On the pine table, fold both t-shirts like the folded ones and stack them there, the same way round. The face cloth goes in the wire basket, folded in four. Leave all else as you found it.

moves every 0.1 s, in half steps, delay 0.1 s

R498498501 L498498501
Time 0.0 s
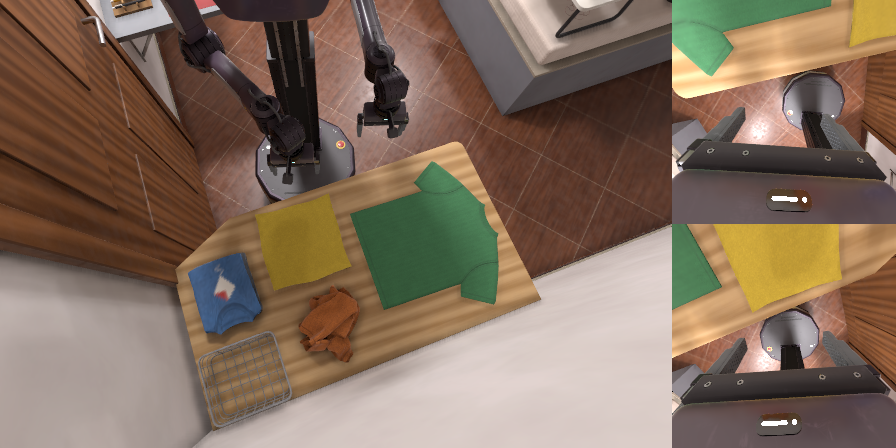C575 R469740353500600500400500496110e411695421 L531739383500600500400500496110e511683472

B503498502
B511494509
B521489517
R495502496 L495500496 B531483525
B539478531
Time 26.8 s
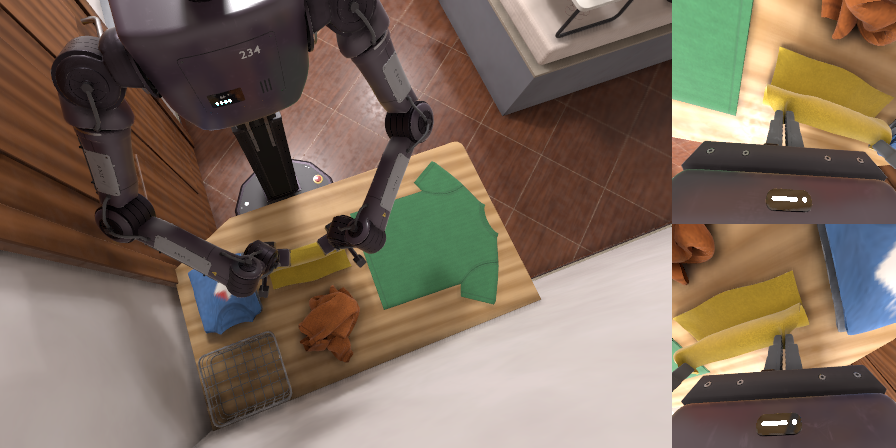C575 R453764294503599514400503499004e381685305 L497764307490599509418497443004e542684363

R498500501500500500500 L497502495502504499500e492502488
R498498501
hold
hold
hold
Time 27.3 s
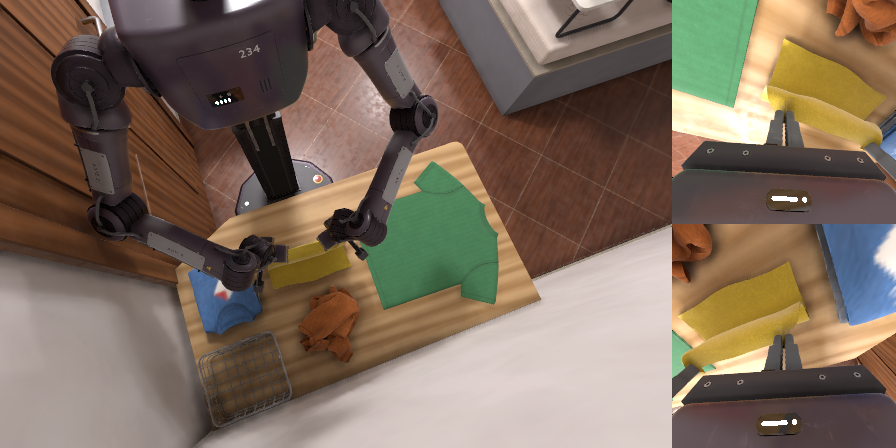C575 R453763296505599514400505502004e379685305 L496763308488599508420495440004e543683364

hold
hold
hold
hold
hold
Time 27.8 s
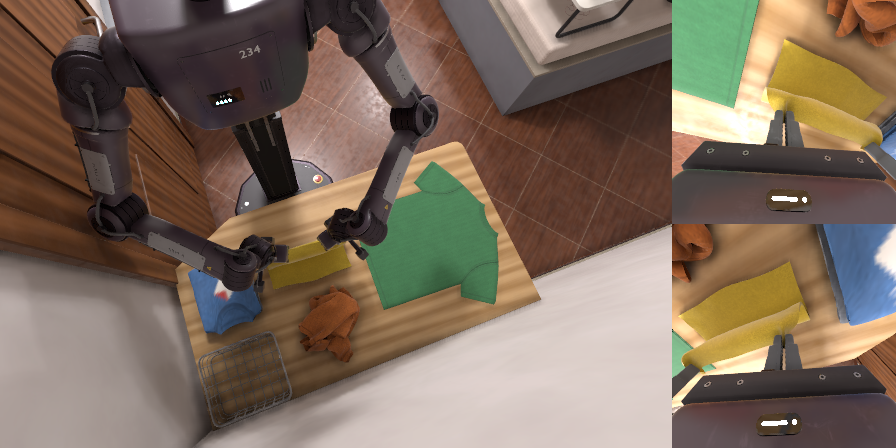C575 R453763296505599514400505502004e379685305 L496763308488599507420495440004e543683365

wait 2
R500498500 B500501499
R499498498500500500500 L498498501500498500500 B500503496
R499498498500498500500 L499498503500496500500 B499505493
R501498497500496500500 L498500504500496500500 B499507491
R499498496500496500500 L498500504500496500500 B499509489
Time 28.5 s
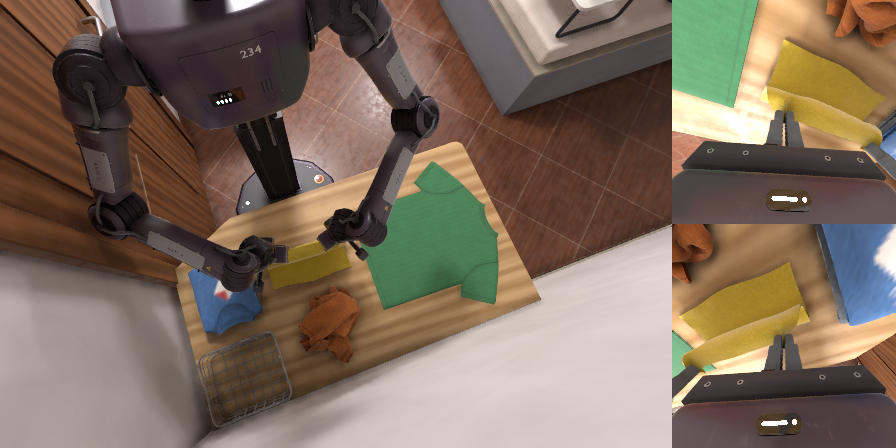C575 R453763295505599514400505502004e379685306 L496763308488599507420495440004e544683364

R499498496500494500500 L498498504500494500500 B499511486
R498500494500494500500 L498498504500492500500 B499512484
R498500494498494501500 L495500503500492500500 B499513483
R499498491498494501500 L495500503499494498500 B498514481
R498498489500492500500 L495498503499492498500 B498514480
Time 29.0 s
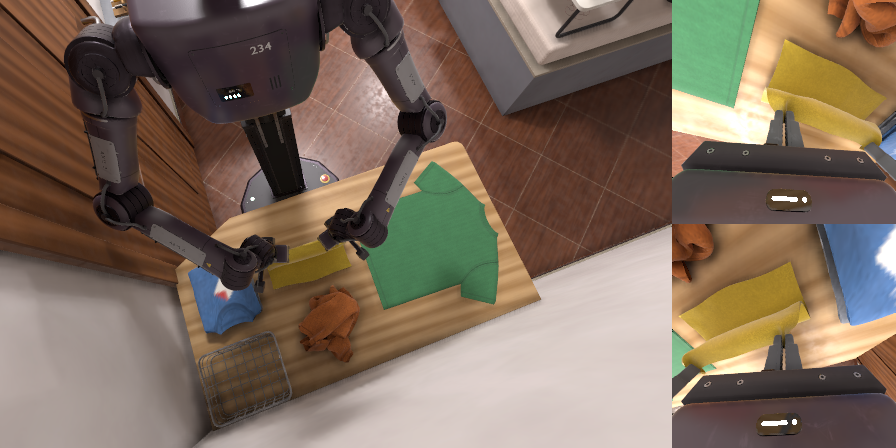C575 R453763296505599514400505502004e381684311 L496763308488599508420495440004e548684362

R499498491500492500500 L496498505500492500500 B498515480
R497500492500492500500 L495498503500492500500 B498516479
R498500489500492500500 L495500503500490500500 B498516479
R498498489499492498500 L495500503500492500500 B499515479
R499498491500494500500 L495498503500492500500 B499515480
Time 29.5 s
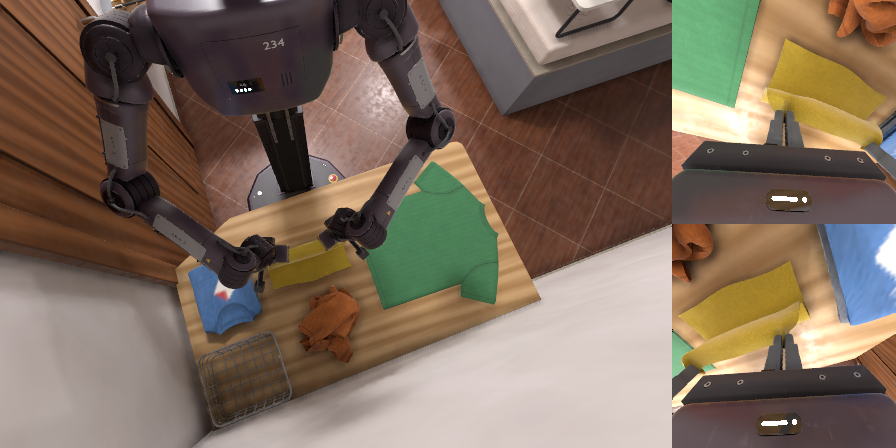C575 R453763296505599514400505502004e384683318 L496763309488599507420495440004e553684358

R496500491500494500500 L494498502500492500500 B499514481
R497498492500492500500 L495500503500492500500 B498513482
R498498494498494501500 L496498505500494500500 B498512484
R499498496498496501500 L496498505499494498500 B499511486
R498498497500496500500 B499509487
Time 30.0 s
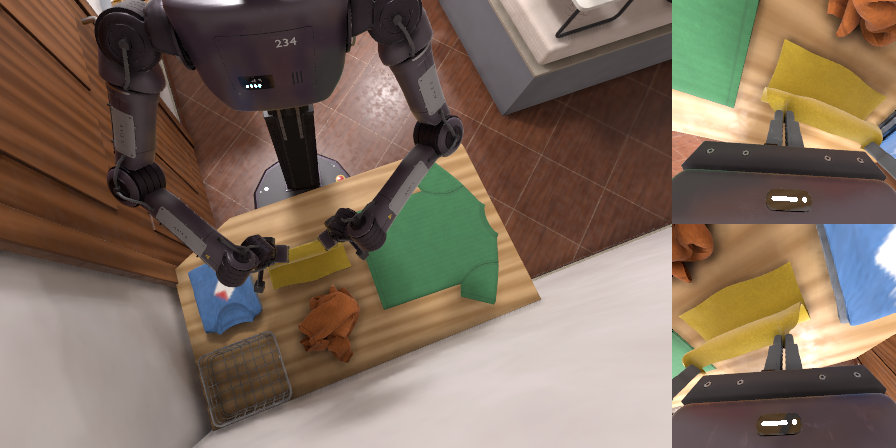C575 R453763296505599514400505502004e388682324 L496763309488599507420495440004e558685354

R498500497500496500500 L498500501500496500500 B499507489
R498500497 B499506492
R497498499500498500500 L497498502 B500504495
R498498501
hold
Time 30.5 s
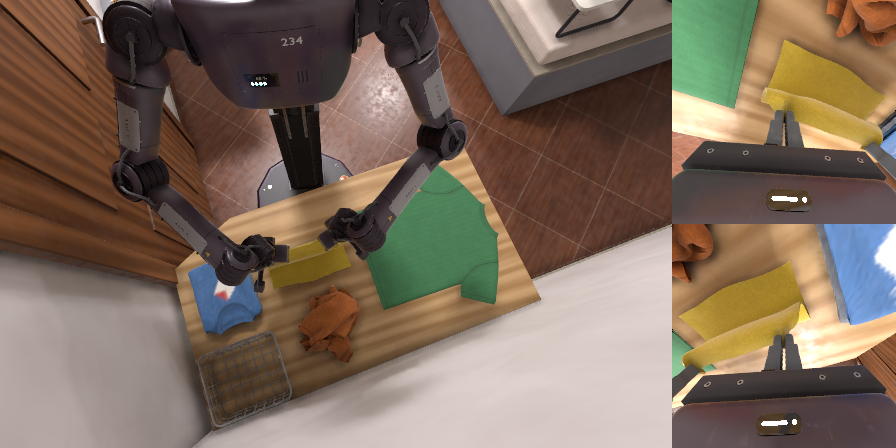C575 R453763296505599514400505502004e389682326 L496763308488599507420494441004e560685352

hold
hold
L501498502500498500500
hold
hold
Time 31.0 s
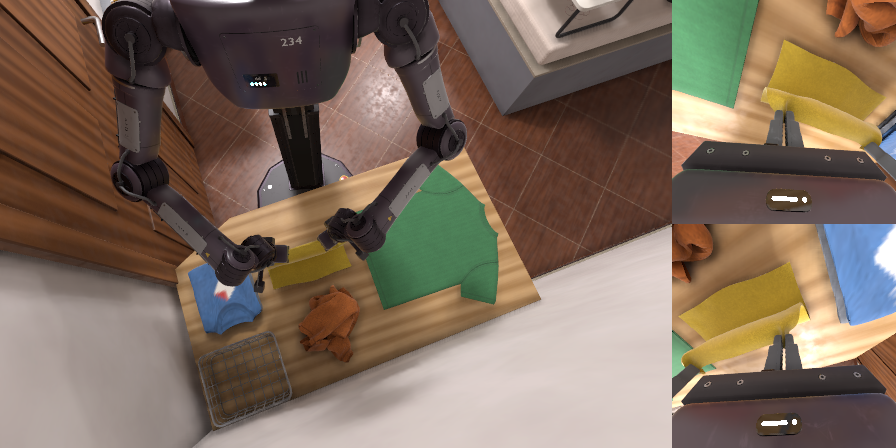C575 R453763296505599514400505502004e390682326 L496763308488599507420494440004e560685352

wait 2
L499498503
R499496503497494499500 L498496504498506497500
R499492506493486500500e492490491 L498494504495514496500
R497490509489480502500e484482487 L497492507494522494500e503490483
R497488509488474501500e481478486 L497490509492528491500e506482477
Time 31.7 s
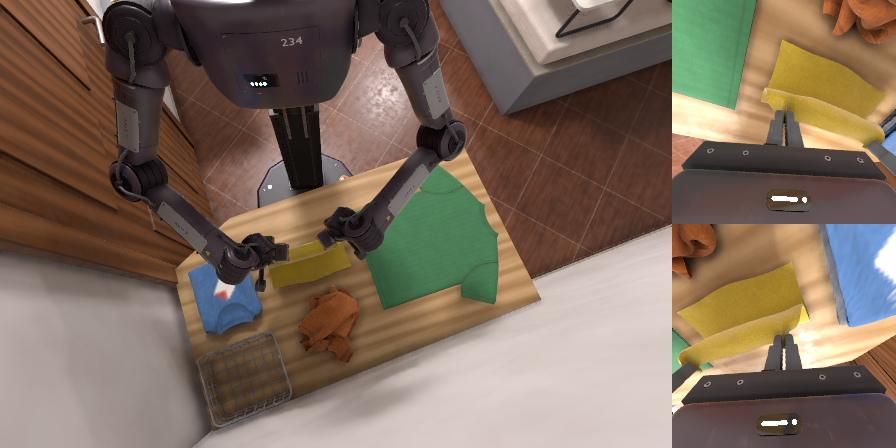C575 R453763296504599512400505497004e388681326 L496762308489599506417495444004e559685352

R497488509487472499500e481476486 L496488508490530492500e503484479
R498490508486470500500e482474483 L496490508490532492500e503484479
R498490508487470502500e484476484 L497492507490532492500e502482474
R499492506488470501500e486482490 L498492504490532492500e500486478
R499494503490470499500 L497494502491532494500e498490487
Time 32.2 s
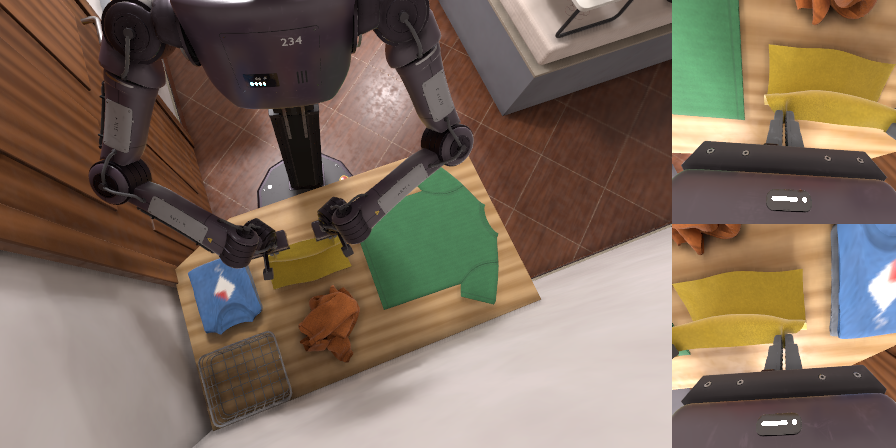C575 R452760298502600500405502470004e383675322 L495760310498600499405497470004e561681346

R498494501492468498500 L497494502494532494500
R499494503493468497500 L498494501496532498500
R499494503496468498500 L499494503496532501500
R502494503499466498500 L499496503496534501500
R502496503499466498500 L498496501496534501500
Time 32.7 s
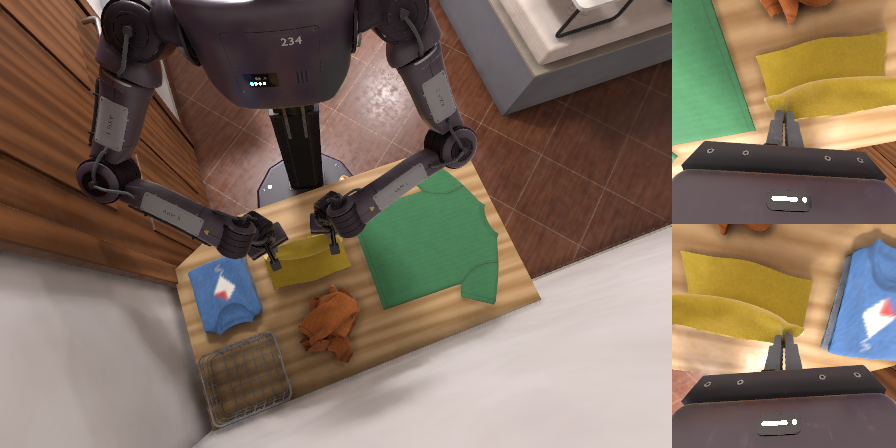C575 R452759298504600494418500443004e379672322 L494759310500600493400500500004e562678344

R501496502496466498500 L498496501496534501500
R501496502496468498500 L498496501497532499500
R501498502499474498500 L498498501498526501500
R501498502499482498500 L498498501498518501500
R501498502497490499500 L499498503498510501500
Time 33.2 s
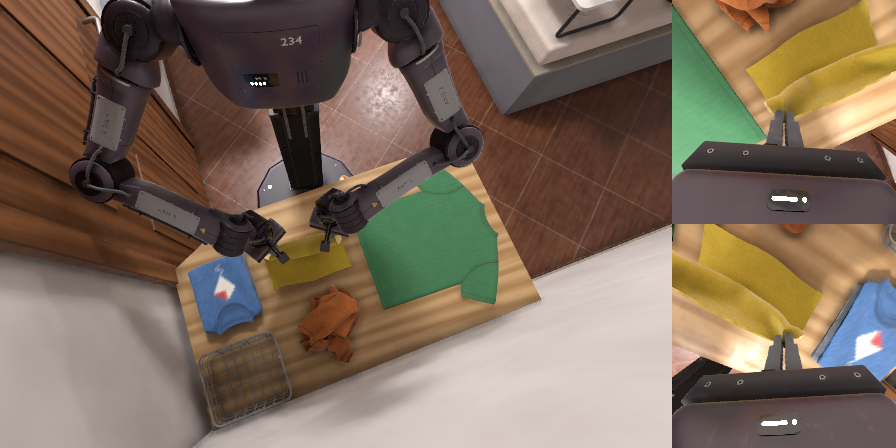C575 R452758298508600494438500421004e377670321 L494758310497599490405500530004e565676344

hold
R499500503500500500500
L501500502
R498500504 L499500503
R494504513501502502500 L497504514503498498500
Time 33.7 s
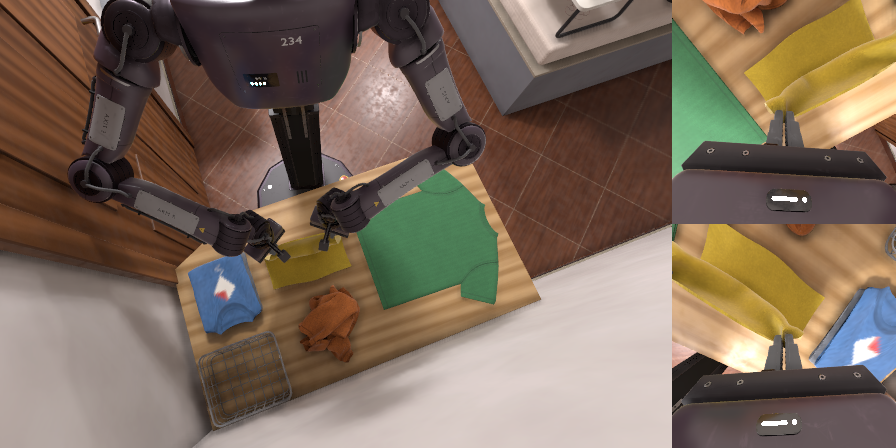C575 R452758298509599494441500419004e377670322 L494758310496599490406500534004e565676344

R492508524503506505500 L493510526505494497500
R489514531504510507500 L491514533506490498500
R489518534506512508500 L489518534508488497500
R492520527507512507500 L493520526509486496500
R496522515507514507500 L496522515511486498500
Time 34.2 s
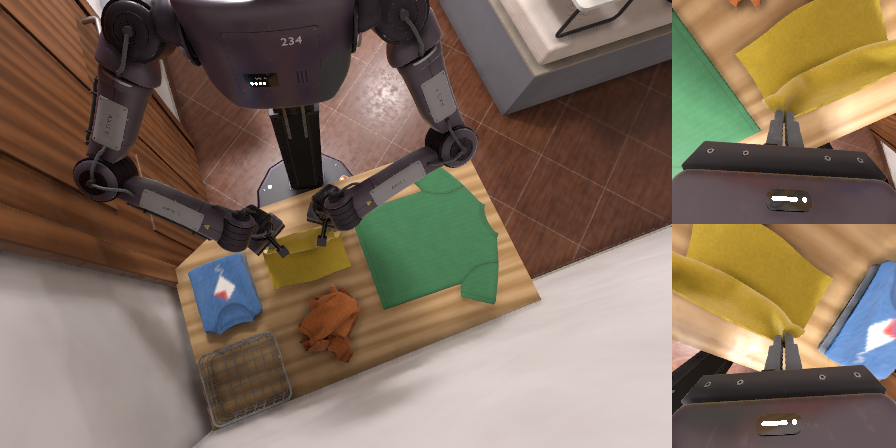C575 R450762305503600497435500424004e378672323 L492762317499600496403500526004e562679345

R499520498507518507500 L503520498511482498500
R504518485507520507500 L507518486509480499500
R508518473506520506500 L512518475509480499500
R511518466506520506500 L515520468507480500500
R508520468506520506500 L512520468507480500500
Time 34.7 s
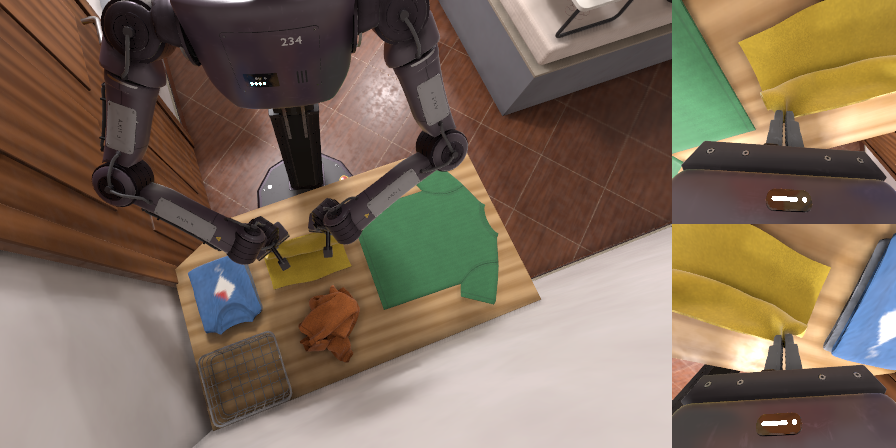C575 R451768301497600504423501437004e385675321 L493768314500600505400500509004e558681344

R506522472505518504500 L511522473507482500500
R505524475505514504500 L509524477507484500500
R506526477506514506500 L508526480507486500500
R507528481506514506500 L507528481507486500500
R505528482505514504500 L509528482507486500500
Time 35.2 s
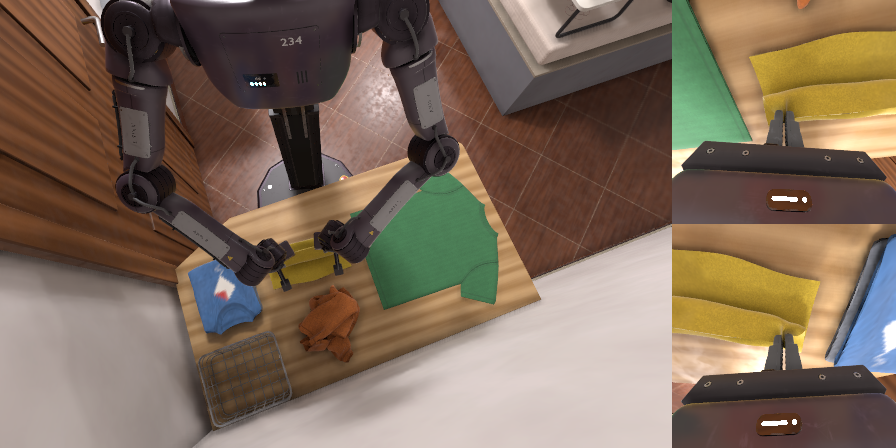C575 R453775294493599512414500449004e396677318 L496775306499599513400500493004e553682341

R504522485504512502500 L506522487506490501500
R502516492504508502500 L504516492504492499500
R501508497 L501508497
L500502500500498500500
hold
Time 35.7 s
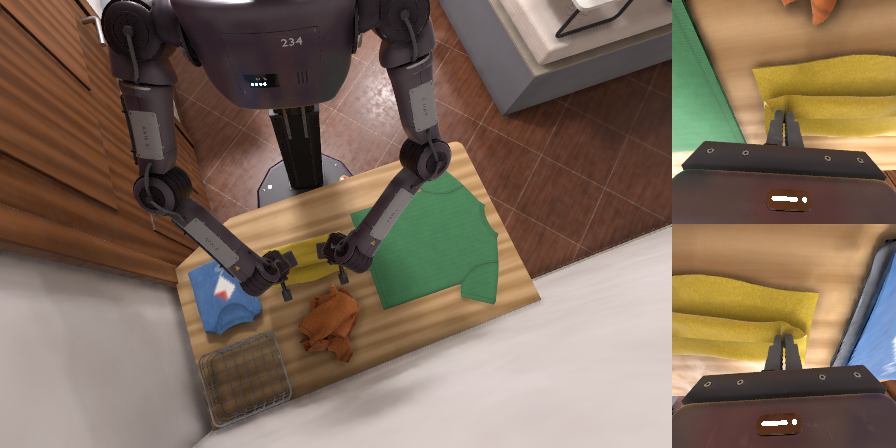C575 R454780290492598516410500456004e405678317 L497780303498598517401500486004e548682339

hold
R497498502500504500536 L502498503500496500537
R493498500500506500500 L505498504500494500500
R493500500500506500500 L507498503500494500500
R493500500500506500500 L508500504500494500500
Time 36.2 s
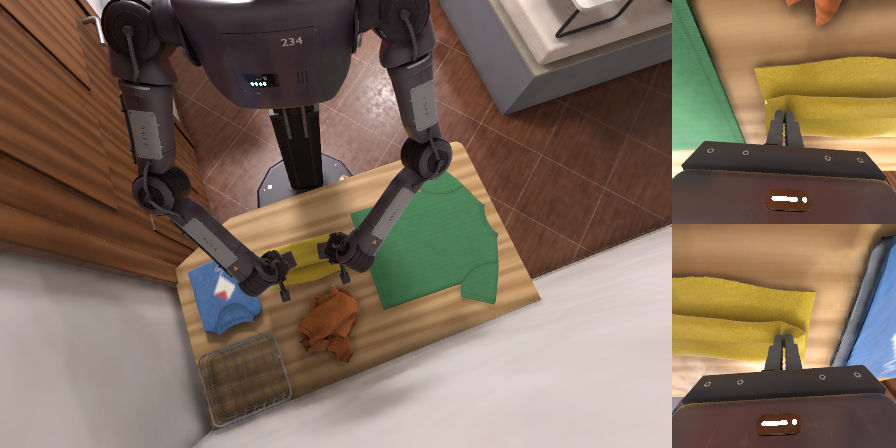C575 R453780290493598516409500458004e404678317 L498780303497598517401500483004e549682339

R493498500500506500500 L508500504500494500500
R496498501500506500500 L504498502500494500500e504496495
R497498502
hold
L499498503
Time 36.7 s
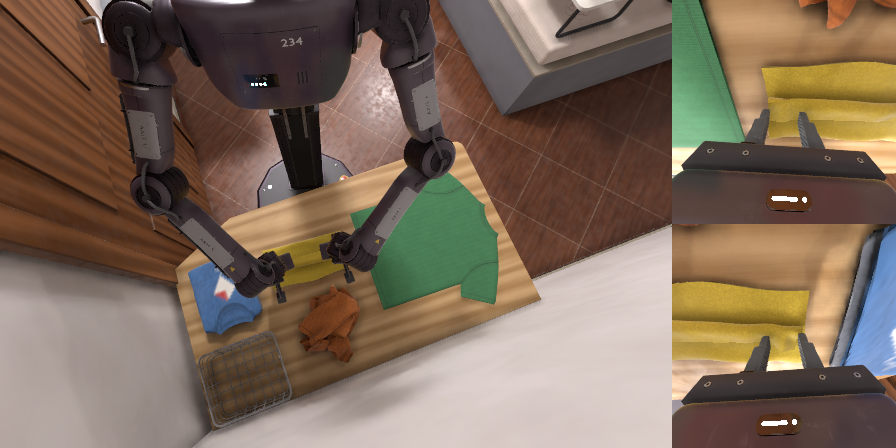C575 R452780290493598516407500462040e403678318 L499780303496598517402500479041e550682339

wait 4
R501498504 L501498504
hold
hold
hold
R502500506496502498515e494496499 L494500502496498498514
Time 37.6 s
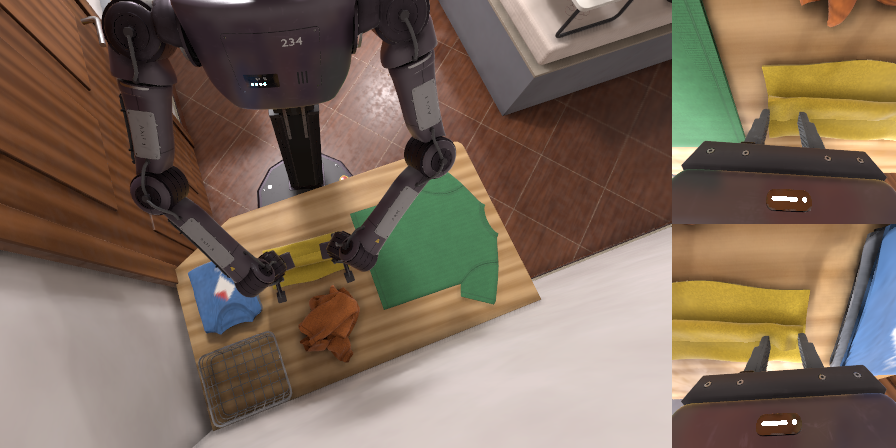C575 R452780290493598516408500462040e403678318 L499780304496598517402500479041e551682340

R507500510491504497500 L487500502492496498500
R509498513488504496500 L481500503489496498500
R510500515487506494500 L480500506485494496500
R509500513484506494500 L480500506482494495500
R506502513484506494500 L484502506483494497500
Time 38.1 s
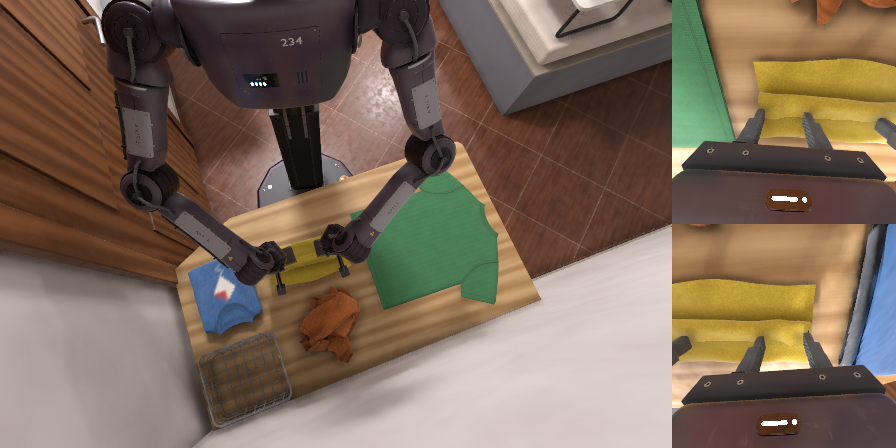C575 R454781293497600507406500466055e397679320 L495781304499600507403500475055e551683342

R502506511487506494500 L487506506486494497500
R498510508488506496500 L492508506488496496500
R498510504491504497500 L496510508491498497500
R498510504494502499500 L497510507494498499500
R499506503497500499500 L499506503497498499500
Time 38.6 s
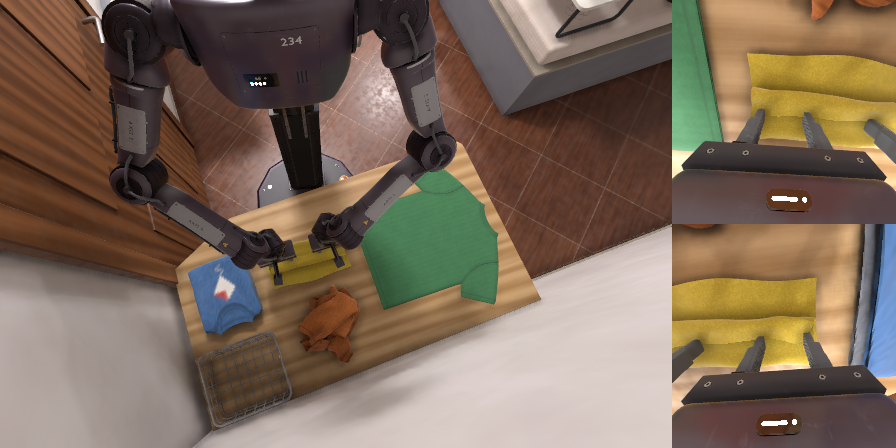C575 R454783294501600496404500470055e390680324 L493783306502600496404500471055e553685345

hold
R499498503
hold
L501500502
R502500499 L502500496
R504500492 L503500491498500501500
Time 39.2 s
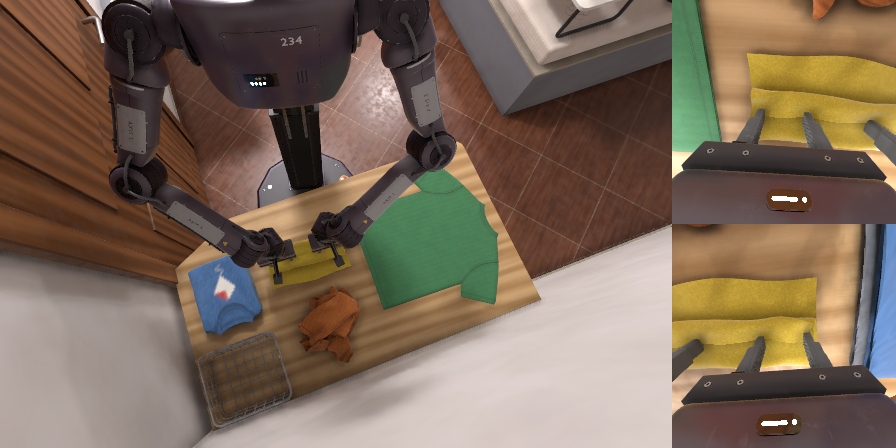C575 R454783295501600495404500470055e390680325 L493783305502600495404500470055e553685346

R506500484497500499500 L504500485497500499500
R506500479 L507500481
R506500479497500499500 L506500479497500499500
R508498480 L508500480
R507498481497500499500 L507500481497500499500
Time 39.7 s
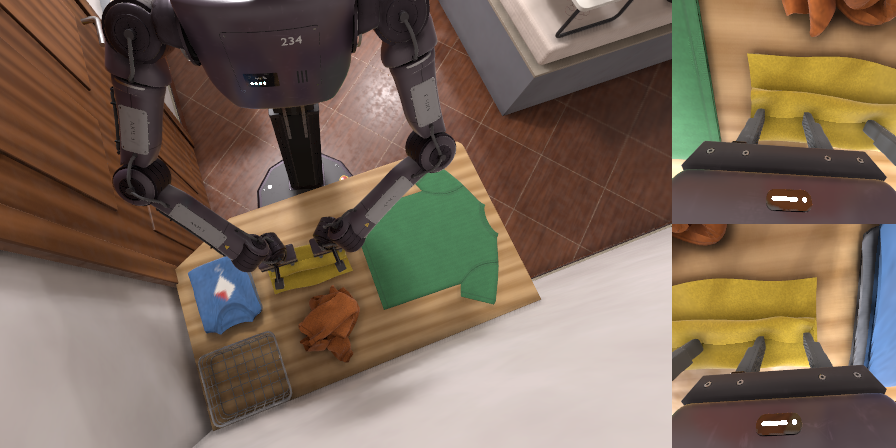C575 R456784290502600494405500470055e392680323 L494784301502600494405500470055e552685344

R507500481 L507500481497500499500
R504500485499500498500 L504500485497500499500
R505498489499500498500 L504500488
R501500494
hold
